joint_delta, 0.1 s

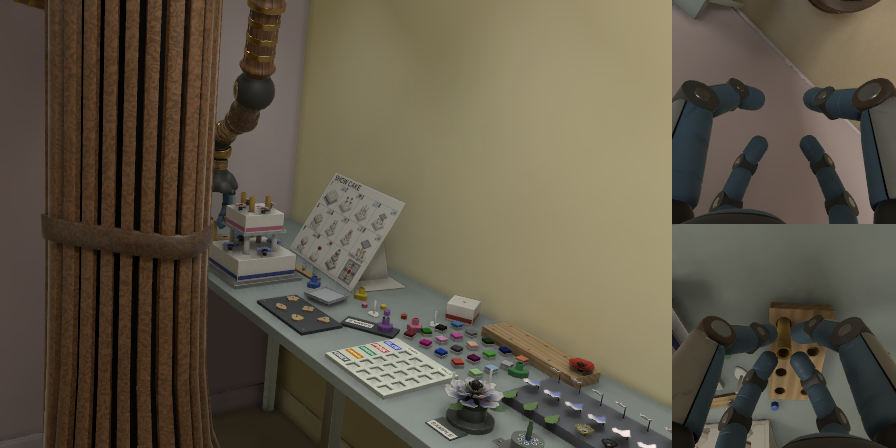R joints -23 17 -11 53 4 -70 45, 554 32 88, 0 0 -100, 98 -22 0, 27, tips 0 -23 179, 24 0 179, 0 24 179, -23 0 180. L joints 98 73 -124 133 54 -78 89, 373 415 427, 0 0 -100, -71 -71 0, 60, tips 0 40 179, 40 0 179, 0 -40 179, -39 0 179. Torso joints 812. Base. Camera -1574 -714 709, 95 16 -25, 19 -98 10

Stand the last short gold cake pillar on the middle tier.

R500501500498501503500490t500506500i494500500m500494500r506500500 L500500500500500500500501t500500500i500500500m500499500r499500500 B500500500
